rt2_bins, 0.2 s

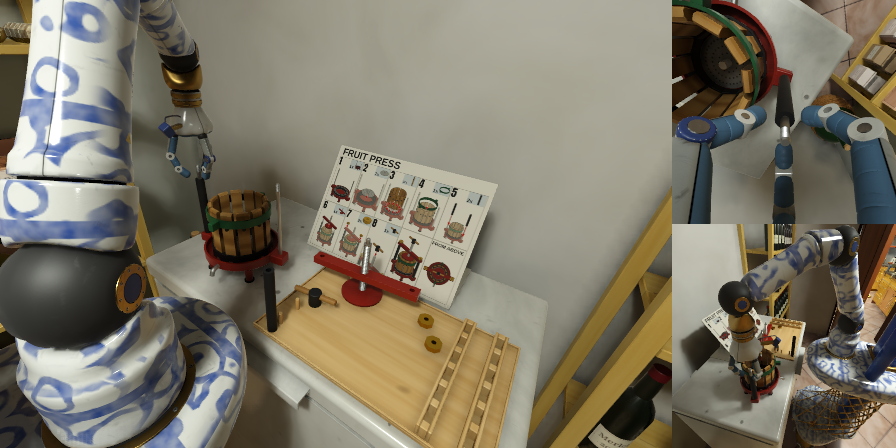R 409 340 232, -1 0 -100, 3 100 0, 37, tips 0 -27 147, 23 13 147, -23 13 146. Base. Camera 9 -330 514, 72 48 -50, 58 -81 5

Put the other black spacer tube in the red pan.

0 124 114 153 128 128 128 189 128 128 128 128 128 128 128 128 128 128 128 128
